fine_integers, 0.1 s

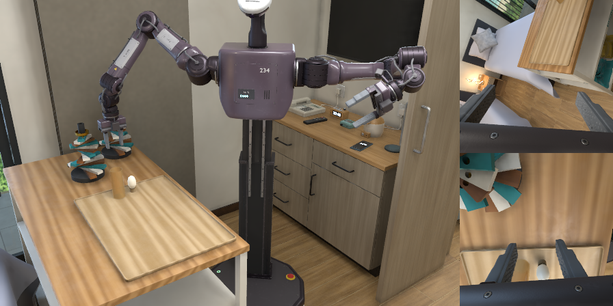R 45 -620 180, 0 0 -100, -67 74 0, 52. L 387 332 473, 20 -84 -50, -55 33 -77, 110. Base. Camera 1786 101 951, -91 -11 -41, -12 99 0
4478,-61967,17980,-11302,29290,11,5183,38681,33235,47252,9115,-24554,14958,11000,0,0,0

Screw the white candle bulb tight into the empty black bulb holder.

5268,-61097,17144,-13569,28322,24,5182,38695,33233,47248,9119,-24548,14949,11000,11,1,1
